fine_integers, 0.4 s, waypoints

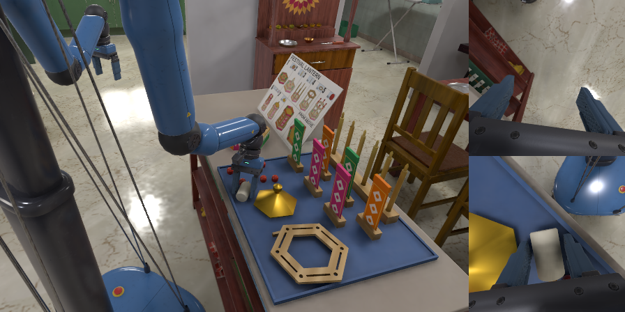R 346 -288 832, -33 -6 -94, -18 98 0, 50. L 482 418 1044, 0 0 -100, 0 100 0, 94. Base. Camera -376 -631 1535, 72 38 -57, 49 -87 3
34600,-28819,83172,2550,-27873,487,5002,48233,41792,104414,0,-31410,-4,9400,0,0,0

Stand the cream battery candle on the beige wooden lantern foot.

36547,-28423,82849,2233,-24367,827,5002,48205,41807,104419,0,-31413,1,9400,-6,11,0
